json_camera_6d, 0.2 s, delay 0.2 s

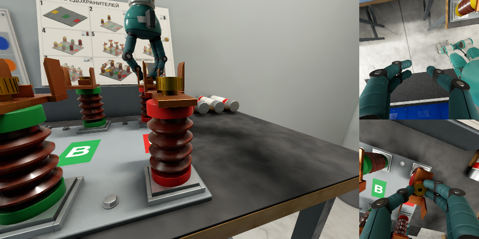R -88 -121 377, 0 95 31, 78 -20 60, 17, tips 0 -18 144, 12 16 145, -12 17 146. L -440 -57 -147, 0 96 29, 99 -3 10, 29, tips 0 24 146, 12 -22 146, -12 -23 147. Base. Camera 142, 0 -96 -29
{"right": {"position": [-0.088, -0.121, 0.377], "rotation": [-0.631, -0.238, 0.738, 0.775, -0.195, 0.601], "gripper": 0.017, "thumb": [0.000, -0.018, 0.144], "index": [0.012, 0.016, 0.145], "middle": [-0.012, 0.017, 0.146]}, "left": {"position": [-0.440, -0.057, -0.147], "rotation": [-0.105, -0.283, 0.953, 0.994, -0.031, 0.100], "gripper": 0.029, "thumb": [0.000, 0.024, 0.146], "index": [0.012, -0.022, 0.146], "middle": [-0.012, -0.023, 0.147]}, "base": [0.000, 0.000, 0.000]}

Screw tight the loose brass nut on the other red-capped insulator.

{"right": {"position": [-0.088, -0.122, 0.377], "rotation": [-0.276, -0.293, 0.915, 0.961, -0.090, 0.262], "gripper": 0.000, "thumb": [0.000, 0.008, 0.132], "index": [0.012, 0.002, 0.141], "middle": [-0.012, -0.007, 0.136]}, "left": {"position": [-0.440, -0.057, -0.147], "rotation": [-0.105, -0.284, 0.953, 0.994, -0.031, 0.100], "gripper": 0.029, "thumb": [0.000, 0.024, 0.146], "index": [0.012, -0.022, 0.147], "middle": [-0.012, -0.023, 0.147]}, "base": [0.000, 0.000, 0.000]}
